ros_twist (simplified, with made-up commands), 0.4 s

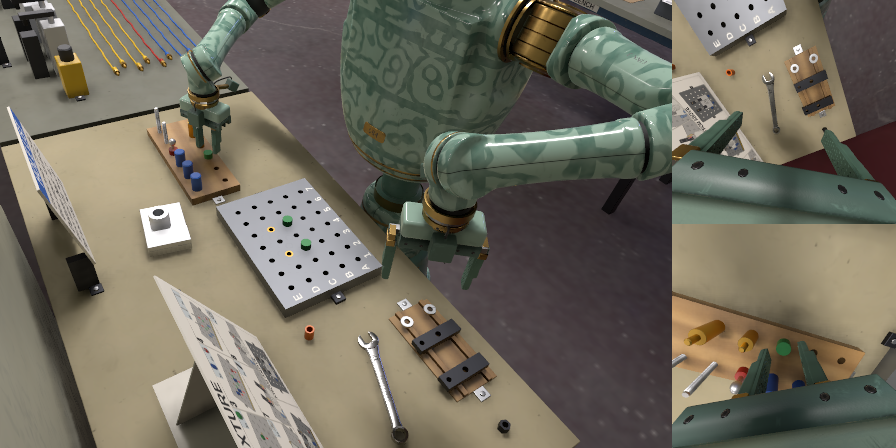R 332 -356 916, 0 0 -100, -34 94 0, 38. L 386 333 1106, -1 1 -100, -65 76 1, 110. Base. Camera 871 563 1681, -54 -47 -69, -72 68 10

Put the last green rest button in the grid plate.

right_twist: {linear: {x: 0.005, y: 0.001, z: -0.048}, angular: {x: 0.00, y: 0.00, z: 0.00}}
right_gripper: {position: 0.038}
left_twist: {linear: {x: 0.000, y: 0.000, z: 0.000}, angular: {x: 0.00, y: 0.00, z: 0.00}}
left_gripper: {position: 0.110}
cmd_vel: {linear: {x: 0.000, y: 0.000}, angular: {z: 0.000}}
